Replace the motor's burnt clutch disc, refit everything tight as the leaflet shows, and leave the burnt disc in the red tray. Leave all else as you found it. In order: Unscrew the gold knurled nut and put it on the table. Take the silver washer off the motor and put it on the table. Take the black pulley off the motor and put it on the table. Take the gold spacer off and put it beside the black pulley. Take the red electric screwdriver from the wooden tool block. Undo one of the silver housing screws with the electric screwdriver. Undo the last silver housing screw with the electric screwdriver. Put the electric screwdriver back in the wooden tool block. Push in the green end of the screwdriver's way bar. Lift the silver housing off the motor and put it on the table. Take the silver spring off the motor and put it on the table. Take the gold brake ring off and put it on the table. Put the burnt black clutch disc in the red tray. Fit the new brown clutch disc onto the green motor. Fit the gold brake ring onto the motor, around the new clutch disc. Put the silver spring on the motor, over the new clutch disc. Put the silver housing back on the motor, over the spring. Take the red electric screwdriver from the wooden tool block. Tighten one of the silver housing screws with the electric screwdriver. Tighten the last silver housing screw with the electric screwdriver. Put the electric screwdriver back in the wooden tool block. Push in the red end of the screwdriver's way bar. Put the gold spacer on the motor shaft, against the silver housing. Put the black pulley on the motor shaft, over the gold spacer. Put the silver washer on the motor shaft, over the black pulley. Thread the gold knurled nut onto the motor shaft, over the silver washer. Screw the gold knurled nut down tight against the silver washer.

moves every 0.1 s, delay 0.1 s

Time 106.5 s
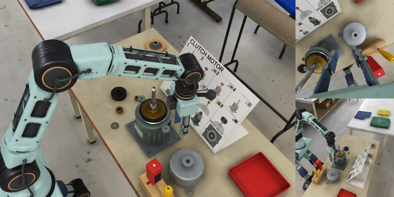C552 R528716395501600500529500404047e447619370

R479461529500494501500
R479463530500494501500
R477466533500494501500
R476471534500493500500
R477482532500493500500
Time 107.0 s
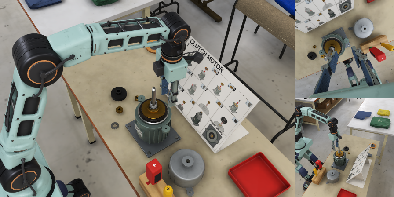C552 R516695412500600500539500408047e439616371

R480495528500493501500
R486512522500493501500
R490526515500494500500
R494539508500495500500
R498548503
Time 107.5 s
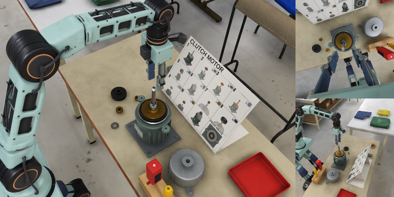C552 R507696426500600499551499414047e437616374

R500552500501498500500
R500550500
R499541500
R499531500
R500520500
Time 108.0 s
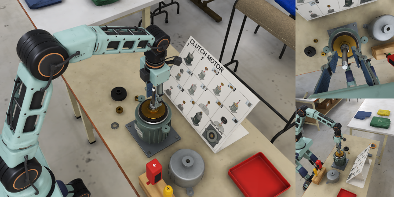C552 R506722426500600500554500416047e441619378

R500512500
R500505500
hold
hold
R500500500500500500468
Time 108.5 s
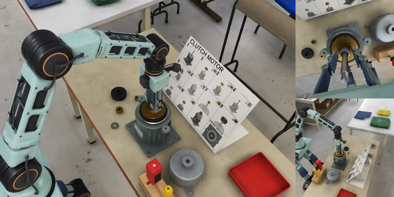C552 R506728426500600500554500416047e442620379

hold
hold
hold
hold
hold
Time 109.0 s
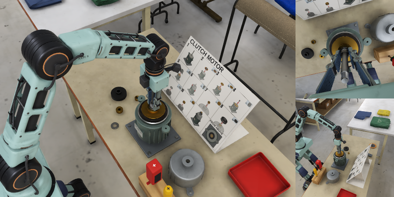C552 R506728426500600500554500416025e442620379

hold
hold
R500497500
R500492500
R500482500
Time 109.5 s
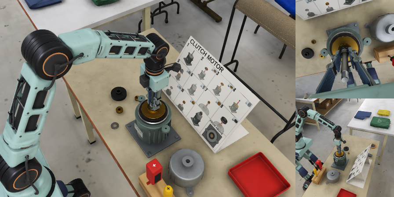C552 R506727426500600500554500416025e442620379

R500472500
R500463500
R500456500
R501456500
R501460500
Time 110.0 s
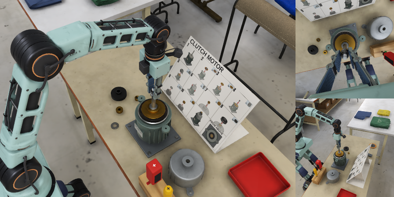C552 R506708427500600500554500416025e438617375

R500469500
R500479499
R500490499
R500496500
hold
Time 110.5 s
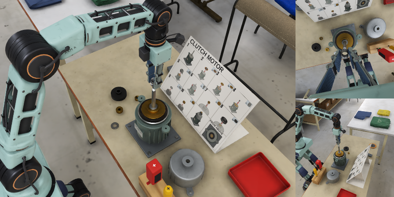C552 R506696426500600500554500416025e437616374

hold
hold
R494499503
R486498507
R473498513
R462501519
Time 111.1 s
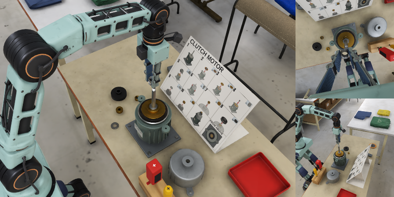C552 R504695428500600500554500416025e435615373

R455510521
R455519521
R458528520
R461534518
R464539516500500501500
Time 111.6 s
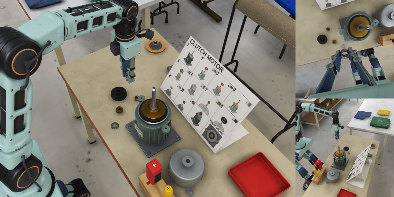C552 R481703439500600500554500416025e427612373

R468542515
R471544514
R473546513e497507519
R474548512e498509522
R476548511
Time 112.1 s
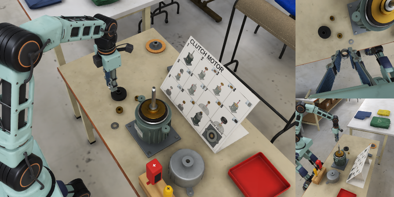C552 R464727447500600499554500416025e425615381

R479549509
R480550509
R481551509
R483549508
R487543506
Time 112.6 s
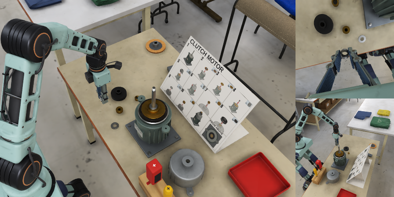C552 R452755453500600499554499416025e427623396

R492537504
R497529501
R499524500
R500517500
R500511501
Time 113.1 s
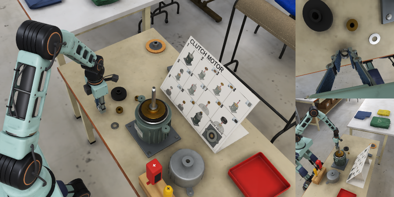C552 R448774455500600499554500416025e429633407

R500505500
R500502500500501500519
hold
hold
hold
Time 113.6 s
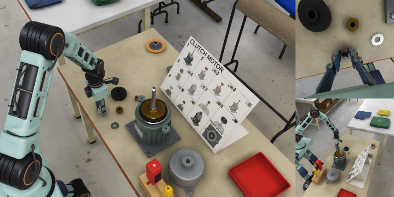C552 R448777455500600500553500415032e430635408

hold
hold
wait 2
R500494500
R500486500
R501472499
